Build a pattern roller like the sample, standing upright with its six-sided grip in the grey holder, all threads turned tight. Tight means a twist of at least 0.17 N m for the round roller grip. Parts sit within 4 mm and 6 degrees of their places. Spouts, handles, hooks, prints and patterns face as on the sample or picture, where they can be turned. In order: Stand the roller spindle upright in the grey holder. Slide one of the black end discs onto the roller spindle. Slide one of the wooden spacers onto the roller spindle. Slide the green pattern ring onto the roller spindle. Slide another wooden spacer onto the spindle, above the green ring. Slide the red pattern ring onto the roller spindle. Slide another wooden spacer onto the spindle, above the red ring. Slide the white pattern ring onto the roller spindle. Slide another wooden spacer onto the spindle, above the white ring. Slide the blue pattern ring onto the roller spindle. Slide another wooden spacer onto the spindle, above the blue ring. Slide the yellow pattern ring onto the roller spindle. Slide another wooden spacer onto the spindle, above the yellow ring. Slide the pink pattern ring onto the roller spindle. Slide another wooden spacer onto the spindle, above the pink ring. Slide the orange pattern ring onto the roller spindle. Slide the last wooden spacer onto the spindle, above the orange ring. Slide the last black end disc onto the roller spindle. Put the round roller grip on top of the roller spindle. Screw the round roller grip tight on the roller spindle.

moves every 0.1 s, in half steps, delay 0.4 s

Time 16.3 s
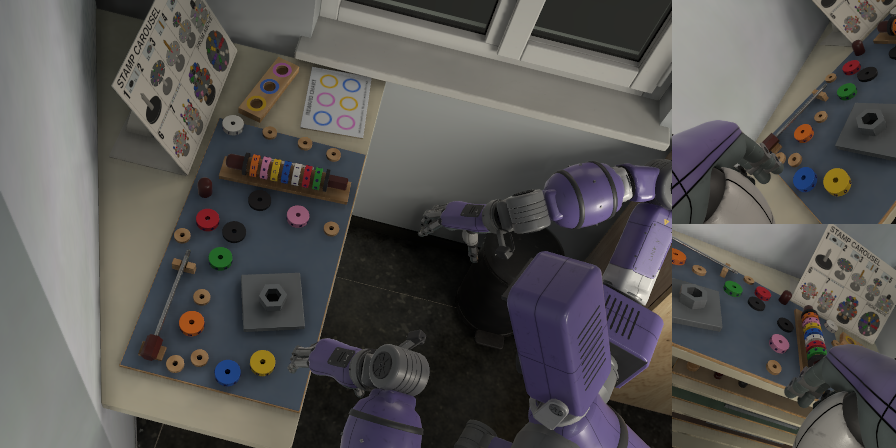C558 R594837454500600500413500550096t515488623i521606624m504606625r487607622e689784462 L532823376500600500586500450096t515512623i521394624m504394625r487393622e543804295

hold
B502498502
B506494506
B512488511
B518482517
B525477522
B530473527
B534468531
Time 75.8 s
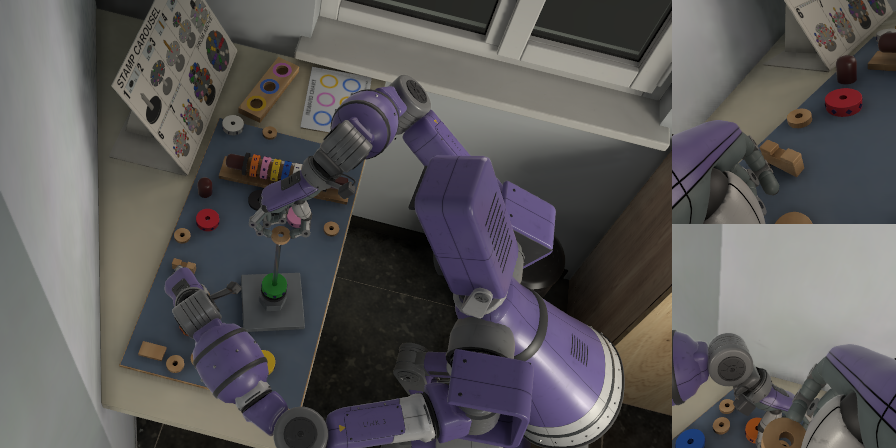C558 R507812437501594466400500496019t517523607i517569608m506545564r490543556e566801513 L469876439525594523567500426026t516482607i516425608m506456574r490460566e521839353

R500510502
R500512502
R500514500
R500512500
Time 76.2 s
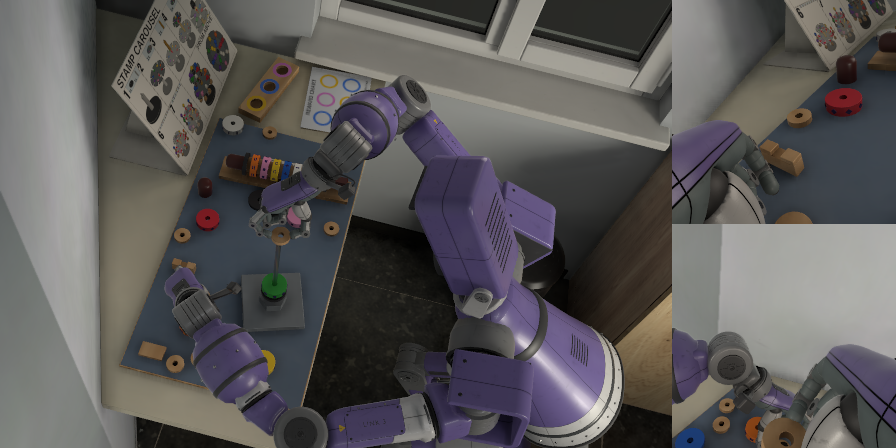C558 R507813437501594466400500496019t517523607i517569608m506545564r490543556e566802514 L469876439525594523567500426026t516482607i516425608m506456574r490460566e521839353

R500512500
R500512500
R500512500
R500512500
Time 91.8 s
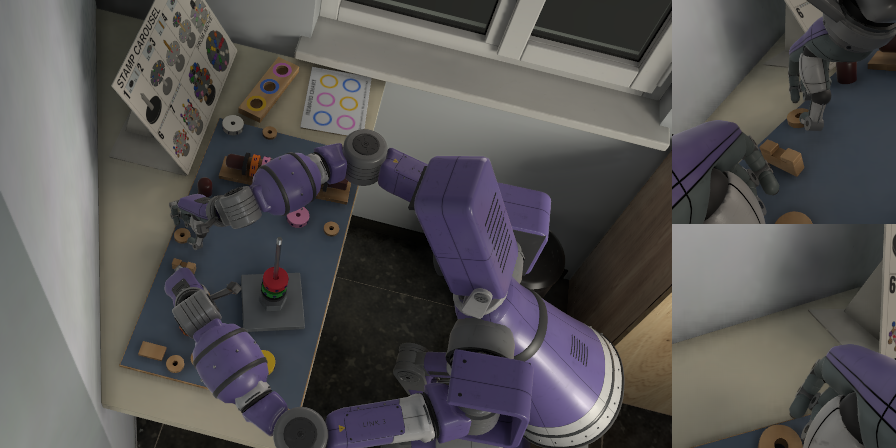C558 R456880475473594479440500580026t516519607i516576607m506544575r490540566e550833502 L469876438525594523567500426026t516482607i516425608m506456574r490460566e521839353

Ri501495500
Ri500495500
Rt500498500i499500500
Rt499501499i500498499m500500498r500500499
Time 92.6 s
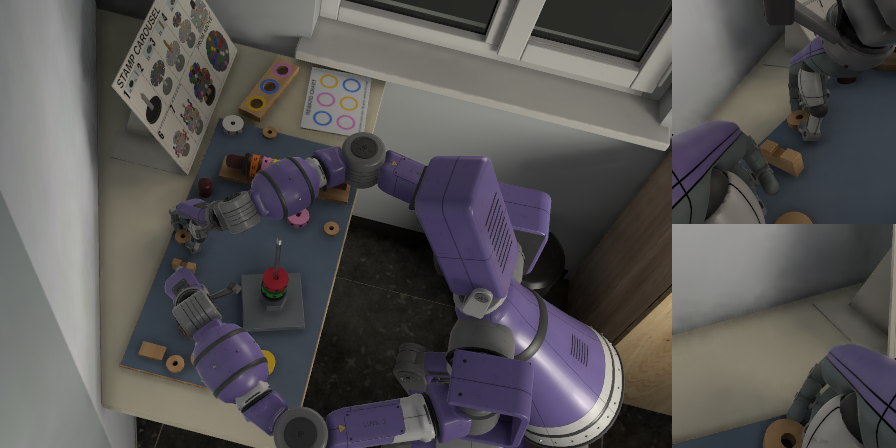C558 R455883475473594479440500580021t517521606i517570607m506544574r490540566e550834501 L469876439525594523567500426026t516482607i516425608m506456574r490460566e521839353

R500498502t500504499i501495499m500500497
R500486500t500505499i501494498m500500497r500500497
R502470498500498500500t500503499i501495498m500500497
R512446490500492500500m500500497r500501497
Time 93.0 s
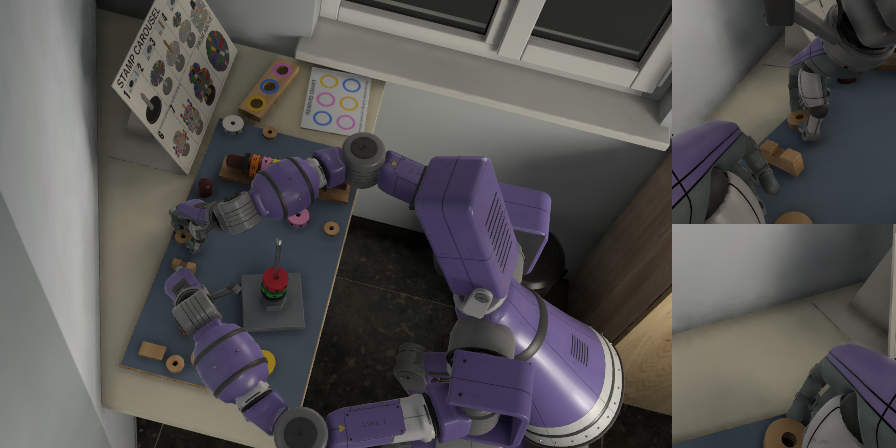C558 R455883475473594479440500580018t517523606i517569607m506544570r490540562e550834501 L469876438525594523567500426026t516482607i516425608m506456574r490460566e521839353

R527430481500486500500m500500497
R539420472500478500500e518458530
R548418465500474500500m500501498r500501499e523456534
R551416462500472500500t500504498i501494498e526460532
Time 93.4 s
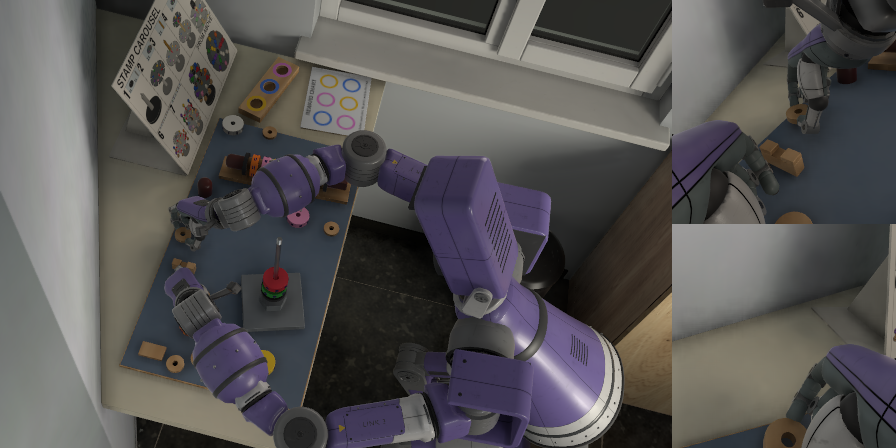C558 R456877474474594479438500579018t517523607i517569608m506544566r490541559e551831502 L469876438525594523567500426026t516482607i516425608m506456574r490460566e521839353

R554416460500472500500t500505498i501493498r500501499e523462525
R554414458498470500500t500506498i501492497e524462523
R554416460498472498500t500507498i501491497e519464516
R553418462500472498500t500508497i502490496m500500499r500501499e518462512
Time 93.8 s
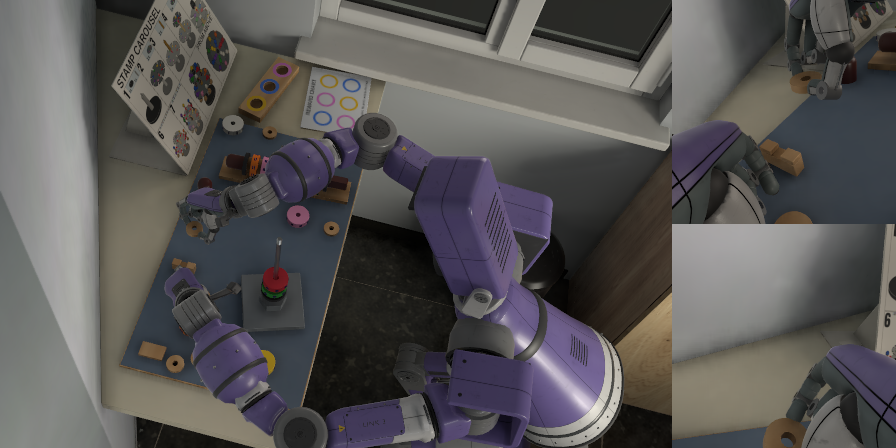C558 R465861468477594475426500567019t517523607i517569608m506545564r490542557e555823509 L469876438525594523567500426026t516482607i516425608m506456574r490460566e521839353

R552416460500470500500i502490496
R552416460500470500500t499507498i501491497
R552420460498472498500t500506498i501492497
R552418460498472498500t500505498i501493497
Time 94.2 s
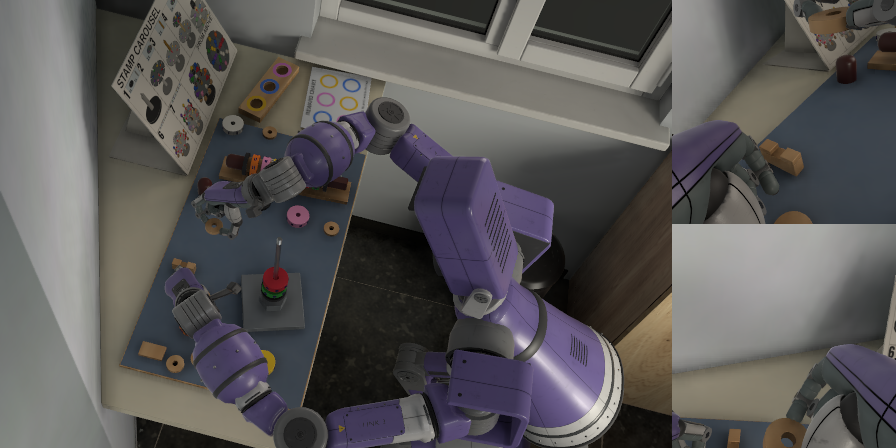C558 R477843459482594471414500551019t517523607i517569608m506545563r490543556e560816513 L469876438525594523567500426026t516482607i516425608m506456574r490460566e521839353

R554418460500472500500t500504498i501494498
R554422460500472500500t500503498i501495498e511460494
R556430459500472500500m500500501r500500501
R556452459500480498500
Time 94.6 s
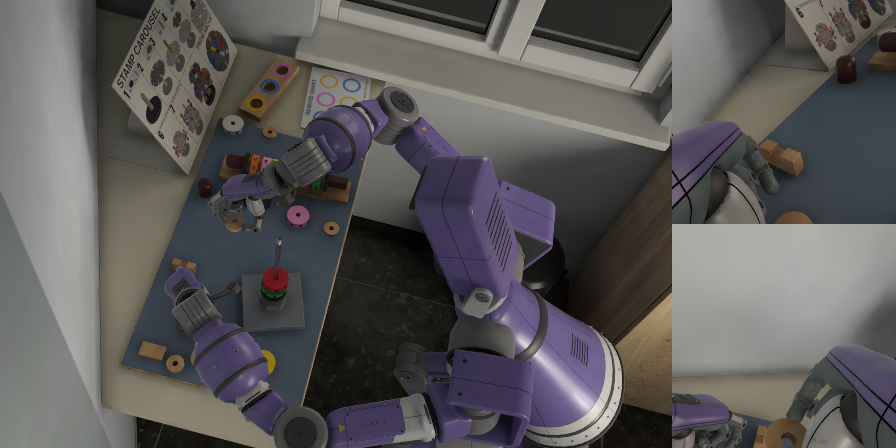C558 R488826451489594467405500533019t517523607i517569608m506545563r490543555e562809513 L469876439525594523567500426026t516482607i516425608m506456574r490460566e521839353

R556474459500490498500t499502499
R546492465
R535502473498498500500
R517504485
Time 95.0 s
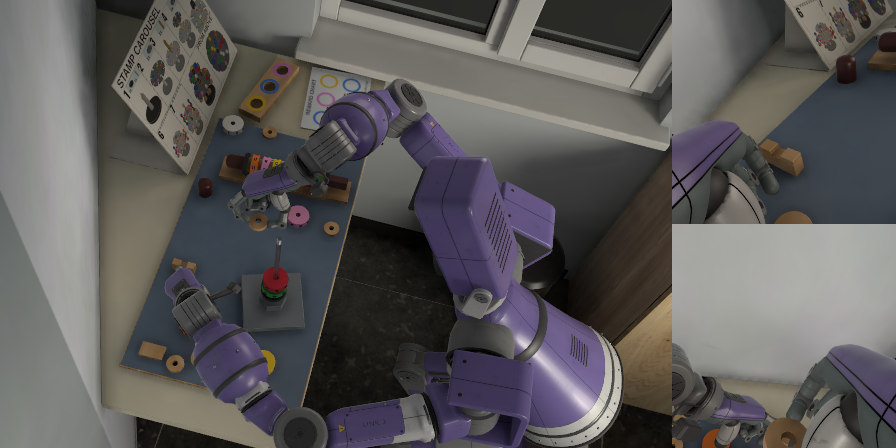C558 R500812443495594466401500515019t517523606i517569608m506545563r490543556e564802512 L469876438525594523567500426026t516482607i516425608m506456574r490460566e521839353

hold
hold
hold
R500502500
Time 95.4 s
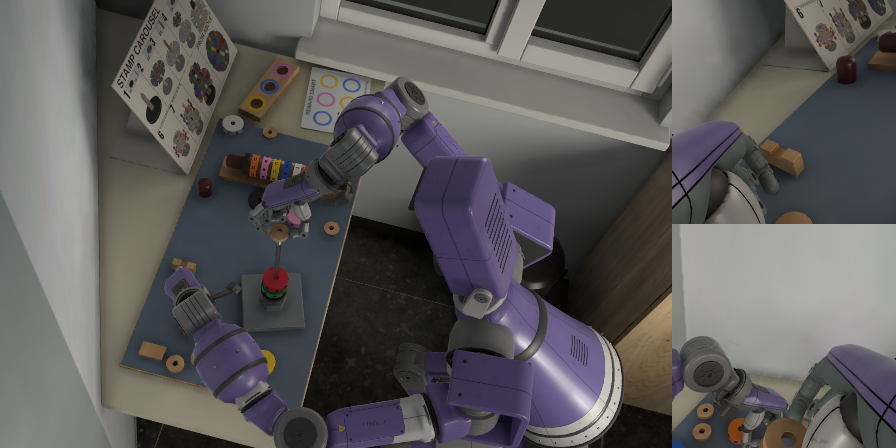C558 R507812437496594466401500513019t517523606i517569608m506545563r490543556e564801511 L469876438525594523567500426026t516482607i516425608m506456574r490460566e521839353

R500506500
R498510500
R498512500
R500512500
R500512500
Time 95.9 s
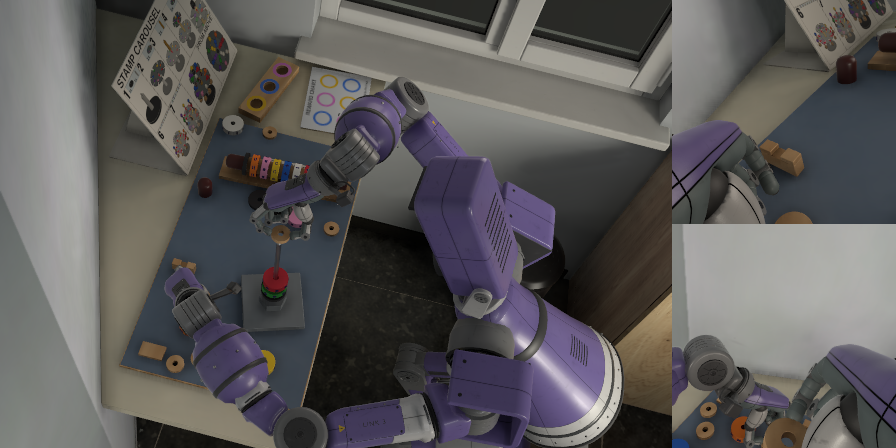C558 R507812437496594466401500513019t517523606i517569608m506545563r490543556e564801512 L469876438525594523567500426026t516482607i516425608m506456574r490460566e521839353

R500512500
R500512500
R500512500
R500512500
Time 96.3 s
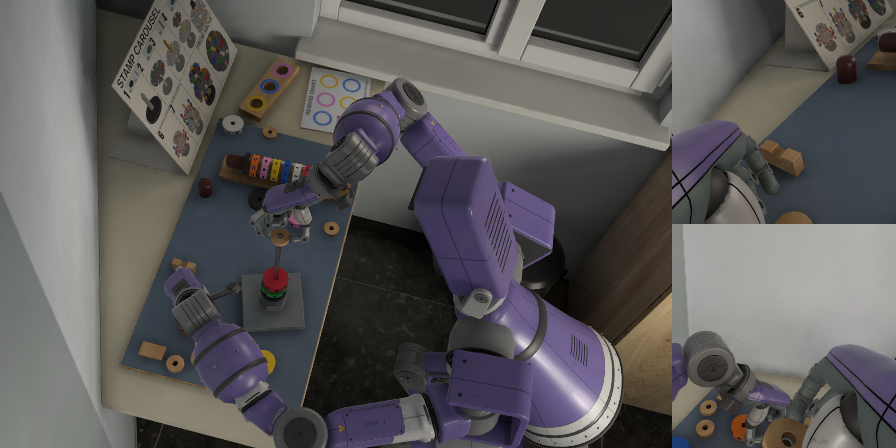C558 R507815437496594466401500513019t517523606i517569608m506545563r490543556e564802512 L469876439525594523567500426026t516482607i516425608m506456574r490460566e521839353

R500512500
R500512500
R500510500
R500508500
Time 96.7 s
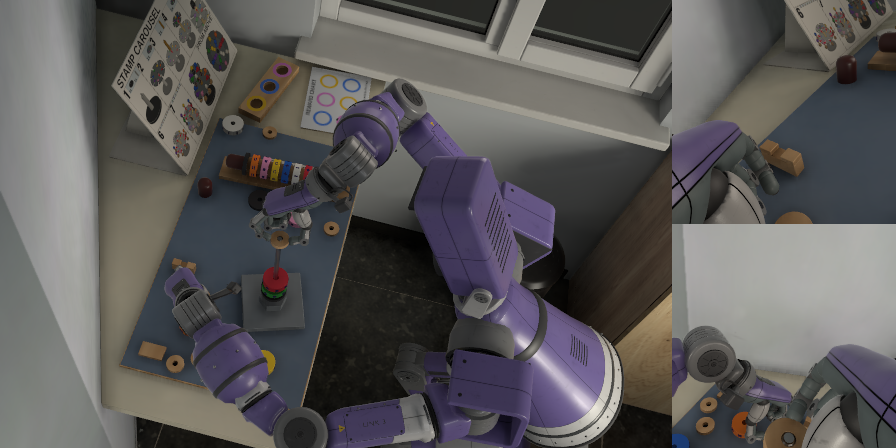C558 R507817437496594466401500513019t517523606i517569608m506545563r490543556e564803513 L469876439525594523567500426026t516482607i516425608m506456574r490460566e521839353

hold
hold
hold
R500514500
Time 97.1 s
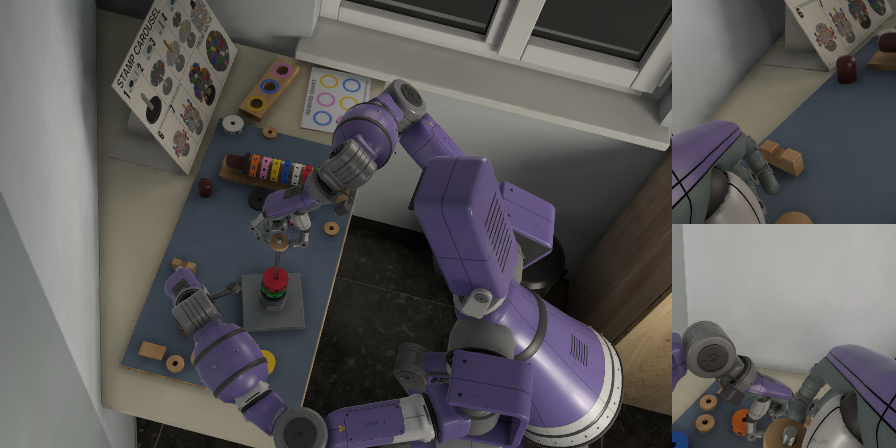C558 R507819437496594466401500513019t517523606i517569608m506545563r490543556e564805513 L469876439525594523567500426026t516482607i516425608m506456574r490460566e521839353

R500532500
R500560500e505524515
R500584502
R500596502
R500598500500502500500
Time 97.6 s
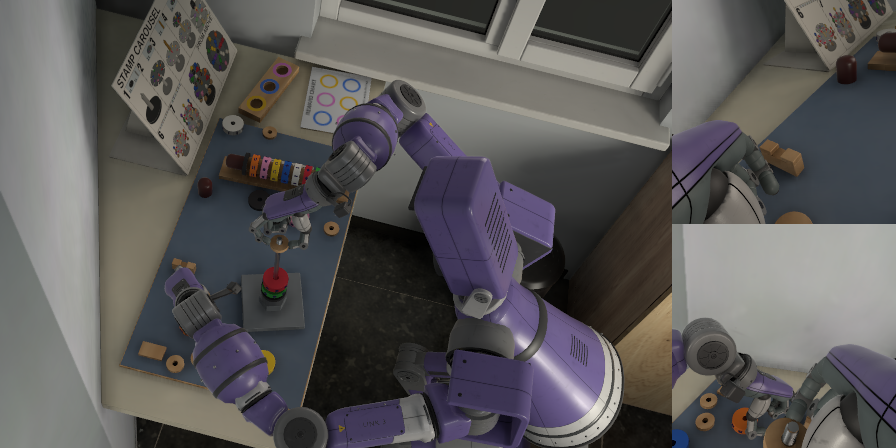C558 R507822437496594466401500513019t517523606i517569608m506545563r490543556e564806514 L469876438525594523567500426026t516482607i516425608m506456574r490460566e521839353

R502590500
R502578498e502534509
R500554500
R500532500t500502499i500496499
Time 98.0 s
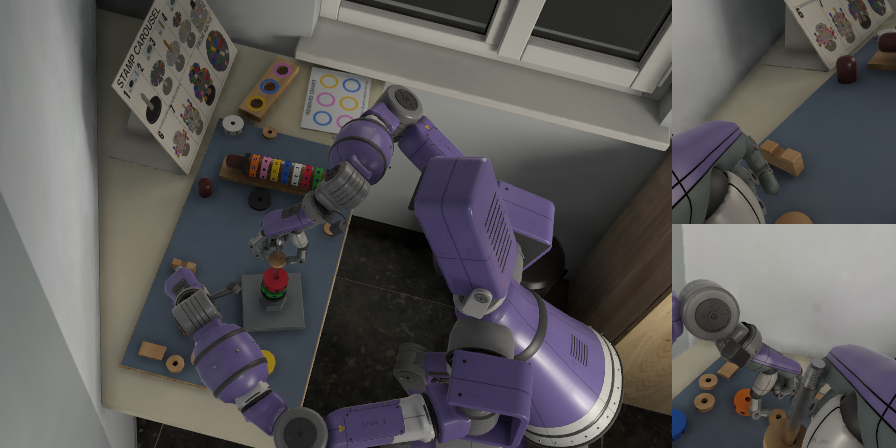C558 R507840437496594466401500514019t517523606i517569608m506545563r490543556e564815517 L469876439525594523567500426026t516482607i516425608m506456574r490460566e521839353

Rt500501500i500499500
R500502500t500499500i500501500
Rt500498500i500501500
Rt500498500i500502500
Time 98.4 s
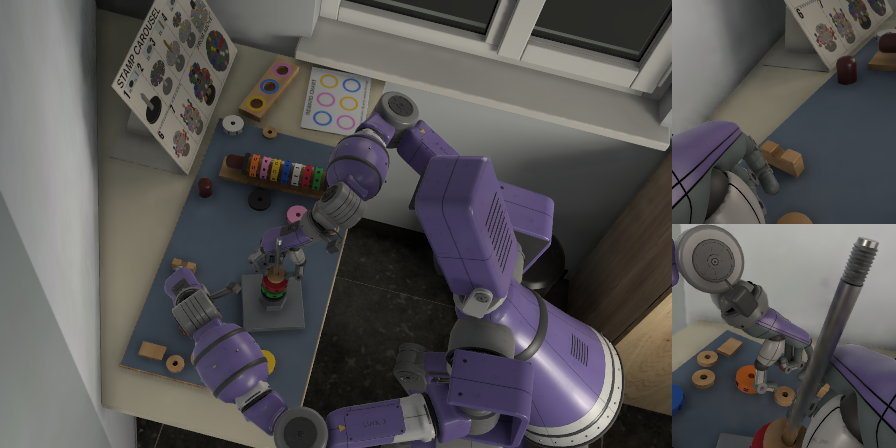C558 R507852437495594466401500514019t517523606i517569608m506545563r490543556e565821519 L469876439525594523567500426026t516482607i516425608m506456574r490460566e521839353

Rt500497500i500502500
Rt499496500i499505500m500500502r500499501
Rm500499505r500498505
Rm500499507r500497507
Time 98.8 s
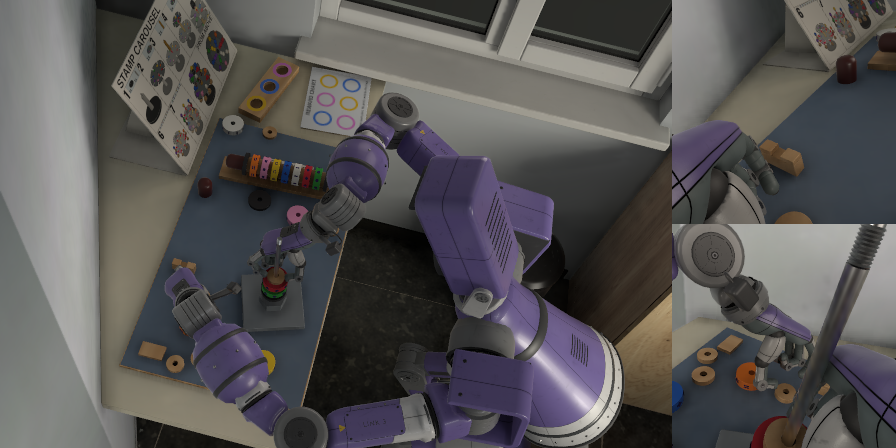C558 R507853437495594466401500514021t517522607i517571608m506545563r490543556e564821519 L469876439525594523567500426026t516482607i516425608m506456574r490460566e521839353

R500500502m500499507r500498506
R503498515m500500505r500499505
R505498534t500498500i500502499m500500503
R507496561500502500500t499492508i499507508m500500502
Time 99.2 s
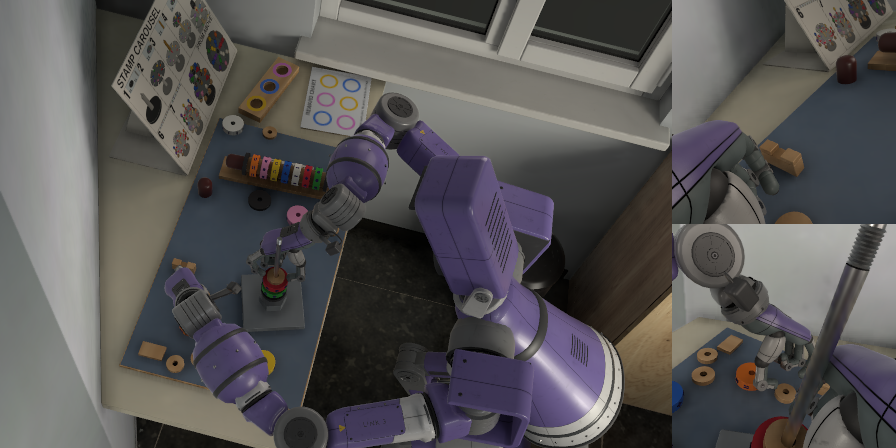C558 R507853437495594466401500514027t516518607i516576608m506544568r490541561e564821519 L469876439525594523567500426026t516482607i516425608m506456574r490460566e521839353

R506496585500504500500i499507508
R495502601500508500500
R482508604500510500500e563510540
R473514605500512500500e556510533
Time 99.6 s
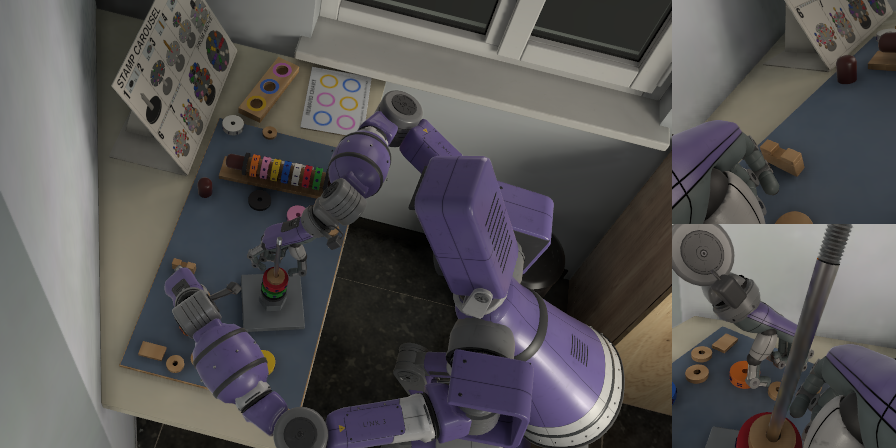C558 R508852443495594466401500515031t516515609i516579610m506543573r490540566e569822523 L469876438525594523567500426026t516482607i516425608m506456574r490460566e521839353

R472512604502512500500e548506525
R471514606502512500500
R472512604500512500500
R473514605500512500500
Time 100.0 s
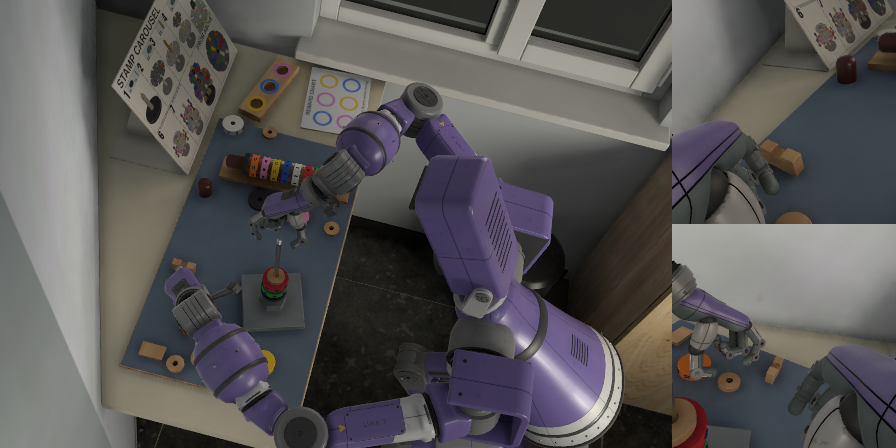C558 R505853464493594466402500521039t515510615i515584616m506543574r490540566e582824531 L469876439525594523567500426026t516482607i516425608m506456574r490460566e521839353

R472514604500510500500
R472514604500510500500
R471514606502512500500
R472512602502512500500e508500502
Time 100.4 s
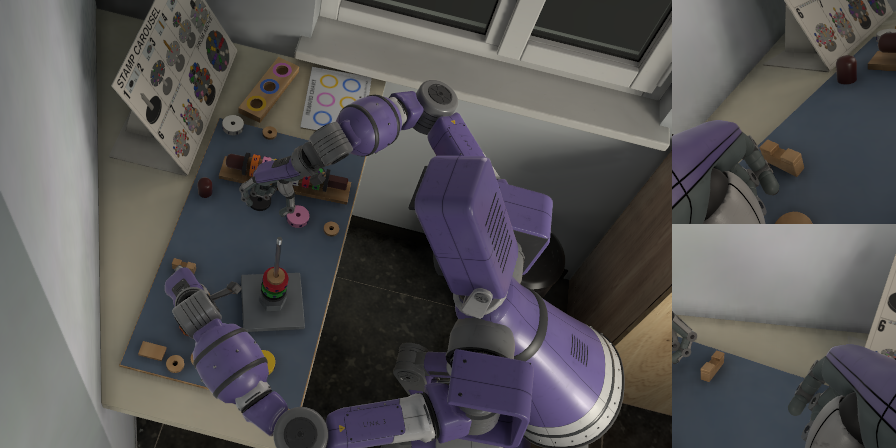C558 R499856486490594467404500529039t515510615i515584616m506543574r490540566e590826535 L469876439525594523567500426026t516482607i516425608m506456574r490460566e521839353

R472512604500512500500e504498501
R473512605500512502500
R473516607502512500500
R471512606502512500500
